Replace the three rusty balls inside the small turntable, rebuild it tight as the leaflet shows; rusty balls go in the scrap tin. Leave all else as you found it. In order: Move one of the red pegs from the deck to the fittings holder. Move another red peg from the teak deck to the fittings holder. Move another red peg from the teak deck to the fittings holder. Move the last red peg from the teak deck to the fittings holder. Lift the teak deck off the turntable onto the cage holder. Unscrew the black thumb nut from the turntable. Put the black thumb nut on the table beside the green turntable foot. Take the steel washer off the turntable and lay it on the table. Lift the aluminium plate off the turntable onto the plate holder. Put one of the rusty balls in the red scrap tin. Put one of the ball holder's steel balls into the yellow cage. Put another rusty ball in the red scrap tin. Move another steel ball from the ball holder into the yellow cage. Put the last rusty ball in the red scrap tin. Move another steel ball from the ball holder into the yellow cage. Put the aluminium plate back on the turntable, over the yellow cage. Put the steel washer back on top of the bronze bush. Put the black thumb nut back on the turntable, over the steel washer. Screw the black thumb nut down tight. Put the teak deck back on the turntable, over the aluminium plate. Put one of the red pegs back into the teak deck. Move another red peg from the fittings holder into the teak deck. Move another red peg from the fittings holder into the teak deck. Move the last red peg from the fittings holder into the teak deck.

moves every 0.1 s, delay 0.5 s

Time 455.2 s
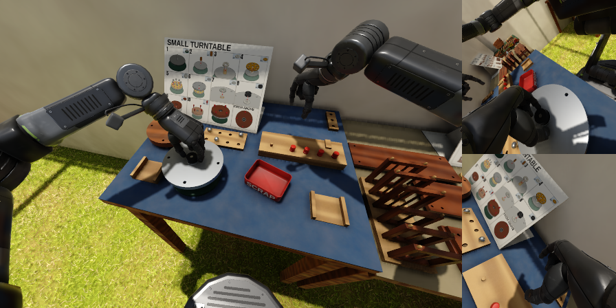C549 R550576364500600500479500598047t515504625i515589625m507544574r490540566l478539559e606539280 L469591325501600500410500544024t515480624i515426626m506457574r490460565l478460559e392555289 E506540

Lt500495500i500506500
hold
Lt500496500i500506500
Lt500496500i500501500
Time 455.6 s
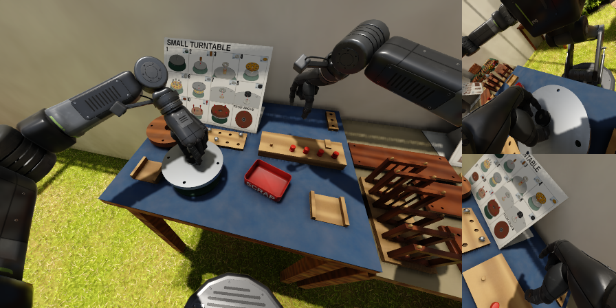C549 R550576364500600500479500598047t515504625i515589625m507544574r490540566l478539559e606539280 L469591325500600500425500566024t515480624i515426626m506457574r490460566l479461560e397556293 E506540

Lt500496500
Lt501489497i502514496m500500499r500500499l500500499
Lt502477493i504527491m500500497r500500497l500500497
L500499499500498500500t504467487i506536484
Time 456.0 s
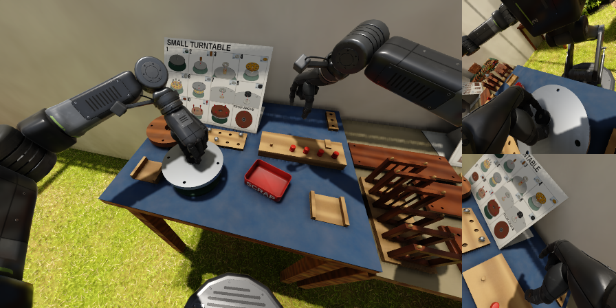C549 R550576364500600500479500598047t515504625i515589625m507544574r490540566l478539559e606539280 L469591325500600500424500566018t515477624i515430626m506457574r490460566l479461560e397555293 E506540

L499499499500486500500m500500497r500500497l501500497e489496493
L498499499500472500500t504467487m500500497r500500497l501499498
L498499499501456500500m500500497l501499498
L498499499501445500500m500500497r500500497l500500498
L498499498500441500500
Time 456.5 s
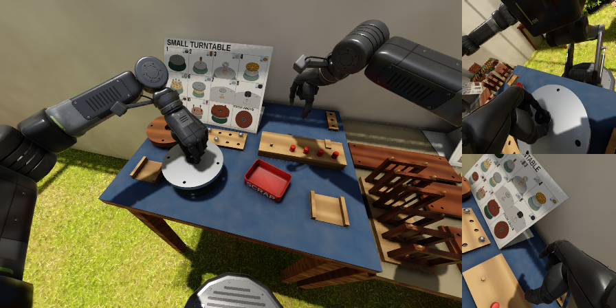C549 R550576364500600500479500598047t515504625i515589625m507544574r490540566l478539559e606539280 L469591325500600500424500565014t515473624i516433625m507456572r490460564l479461558e397555293 E506540

L498499498500443499500m500500497r500499497l500500498e473490472
L499499498500446499500
L499499498501448500500m500500497r500499498l500499498
L499499498500449500500
